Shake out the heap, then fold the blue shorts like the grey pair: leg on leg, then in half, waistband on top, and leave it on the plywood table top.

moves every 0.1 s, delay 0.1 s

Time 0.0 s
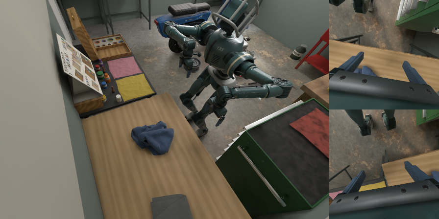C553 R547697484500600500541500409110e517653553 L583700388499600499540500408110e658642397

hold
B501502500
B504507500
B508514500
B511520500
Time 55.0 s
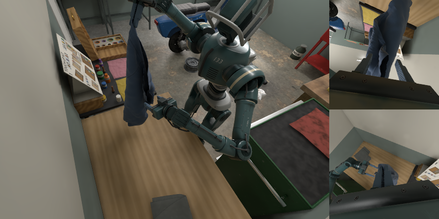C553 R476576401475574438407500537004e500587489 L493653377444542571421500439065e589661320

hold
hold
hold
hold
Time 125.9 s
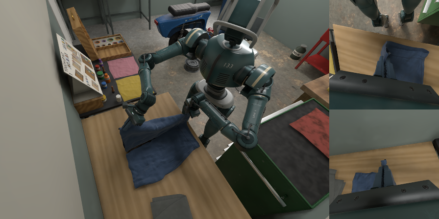C553 R458692357443574464447500585004e482655453 L549714400491598519539521411005e599660330

Re499510499 Le497509498
Re499510499 Le497510499
Re499510498 Le497509499
Re499510498 L500499500e497509499
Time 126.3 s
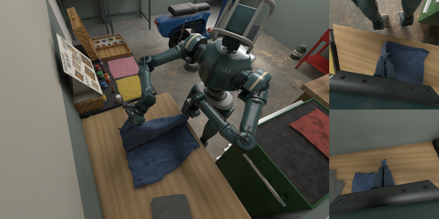C553 R458692357444574464447500585004e481660452 L549714400491598519539521411005e598663330

R500499500e499511498 Le497510499
Re500512497 Le497510499
Re500511497 L499500500e497510499
Re500510497 Le497510500
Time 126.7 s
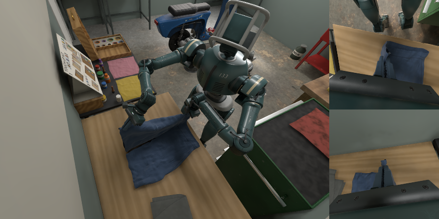C553 R458691357444574464447500585004e481664451 L549714400491598519539521411005e597667329

R499500500e500510497 Le497509500
Re500509497 L500500500e498508500
Re500507498 Le499507500
Re501505498 L500500500e499505500
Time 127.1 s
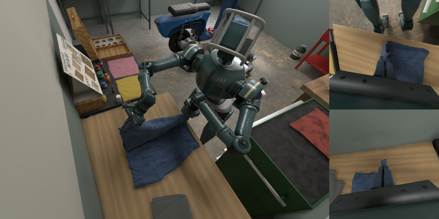C553 R458692357444574464447500585004e481669451 L548714400491598519539521411005e596671329

R500501500e501504498 L500501500e499504500
Re500504498 Le499503501
hold
hold
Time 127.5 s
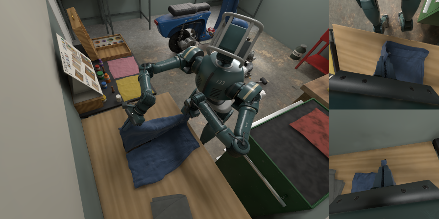C553 R458692357444575464447500585004e481671450 L548714400491598519539521411005e596673329

hold
hold
hold
hold
R500500500
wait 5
R501500499
R503502494499499501500 L502501497
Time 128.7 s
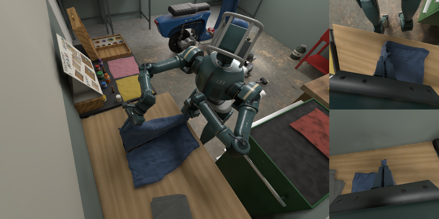C553 R458692357444574464447500585004e481671450 L549714400491598519539521411005e596673329

R505504489499498502500 L504503493501500499500
R507507484498496503500 L506504490502500498500
R509508480498495503500 L506505487502500497500
R511511477497494503500 L507507485502501497500
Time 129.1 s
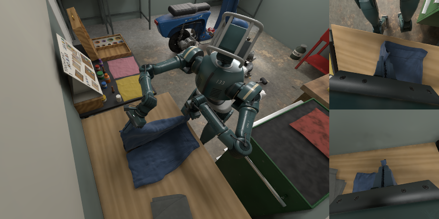C553 R460693353443572461444500583004e482672448 L550715398492598520540522411005e599674328

R512513474497494504500 L509508483502501497500
R513516471496493505500 L510510482503501496500
R514517469496492505500 L510511481503501496500
R514520469496491505500 L510513480503500496500
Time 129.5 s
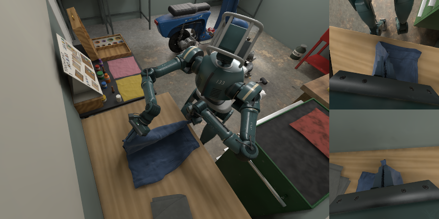C553 R465699342443567453437501578004e485675442 L553719391497597524539523411005e607677325

R514521469495491505500 L510513480503500496500
R514522469495491505500 L510515480503501495500
R514524470495491505500 L510516480502501495500
R513526471495491505500 L510517481502501495500
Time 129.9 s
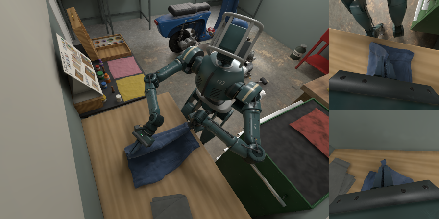C553 R471708329445560442428501569004e490680436 L558724382503596528540524412005e616680323

R513528472495491504500e513508488 L510517482503502496500
R512528474496491503500e513504488 L509518484503502496500
R511527476496491503500e515508488 L508518485503501496500
R510527479496492503500 L507518487502501496500
